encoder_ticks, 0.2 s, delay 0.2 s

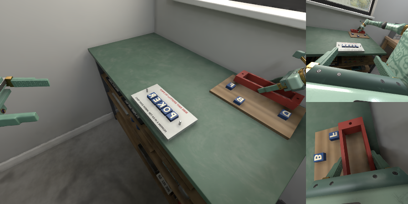R joints 88 60 -81 45 -81 75 -83, 635 -520 52, 49 38 -78, 61 -79 0, 80. L joints 1 60 28 122 -71 79 -75, 400 274 214, 29 -93 -21, -95 -30 -2, 110. Torso joints 275. Base. Camera 173 -1 431, 69 0 -72, -1 -100 0
3053,2728,1129,2561,1126,2903,1101,80,2055,2726,2369,3439,1243,2952,1194,110,275,0,0,2048

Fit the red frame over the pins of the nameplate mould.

3088,2812,1122,2849,1047,2830,1363,71,2055,2726,2369,3438,1243,2953,1193,110,276,0,0,2048
